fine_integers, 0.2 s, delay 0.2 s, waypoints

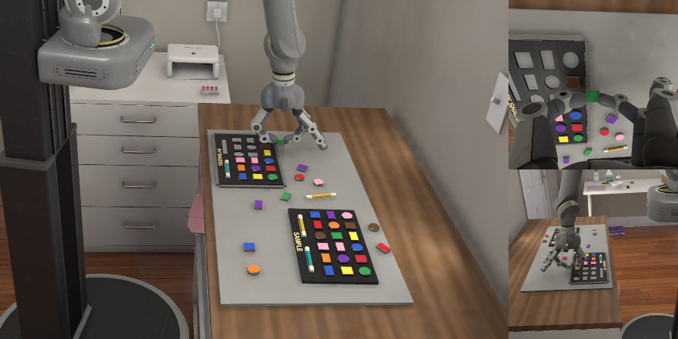R 501 177 43, 7 1 -100, 99 15 7, 16, tips 0 -22 158, 30 109 169, 0 17 161, -30 110 168. Base. Camera 517 -1406 899, -4 86 -52, 99 10 8
50062,17684,4307,20160,23515,809,1612,0,-2237,15825,3034,10914,16941,0,1706,16060,-3034,11045,16760,0,0,0

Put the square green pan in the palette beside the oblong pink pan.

43731,14326,3394,20120,23568,690,124,0,-1936,15642,3034,11484,16480,0,1218,15858,-3034,10778,16904,56,0,4
